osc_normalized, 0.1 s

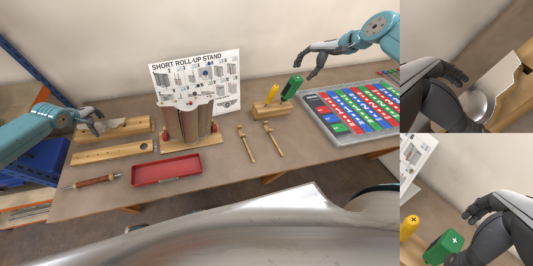R 540 -553 264, 4 9 -100, 100 0 4, 66, tips 15 6 124, 24 87 125, 6 87 125. L 619 339 77, 0 0 -100, -100 4 0, 90, tips 15 6 124, 24 -99 125, 6 -99 125. Base. Camera 119 -17 623, 53 -13 -84, -24 -97 0

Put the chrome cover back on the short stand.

[0.000, 0.000, 0.000, 0.000, 0.000, 0.000, -0.38, 0.000, 0.000, 0.000, 0.000, 0.000, 0.000, 0.000, 0.000, 0.000, -0.003, 0.003, -0.025, 0.000, 0.000, 0.000, -0.87, 0.000, 0.000, 0.000, 0.000, 0.000, 0.000, 0.000, 0.000, 0.000, 0.000, 0.000, 0.000]
